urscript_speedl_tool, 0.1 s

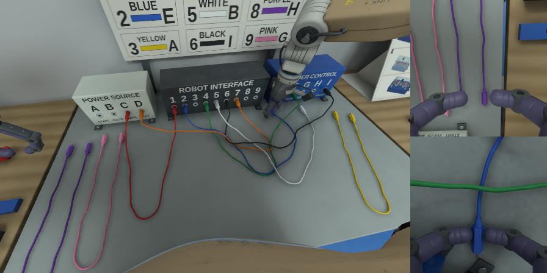R 245 415 414, 1 100 0, -73 0 -69, 11, tips 0 -15 130, 0 12 131. L -389 289 170, 0 100 0, -98 0 -17, 23, tips 0 20 131, 0 -19 131. Base. Camera 415, 0 80 60, 100 0 0

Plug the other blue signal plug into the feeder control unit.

speedl(in_tool([0.000, 0.000, 0.000, 0.00, 0.00, 0.00]), a=5) # right
rq_move(255) # right
set_thumb([0.000, 0.055, -0.048]) # right
set_index([0.000, -0.080, -0.073]) # right
speedl(in_tool([0.000, 0.000, 0.000, 0.00, 0.00, 0.00]), a=5) # left
rq_move(209) # left
set_thumb([0.000, 0.000, 0.000]) # left
set_index([0.000, 0.000, 0.000]) # left
set_base([0.000, 0.000, 0.00])
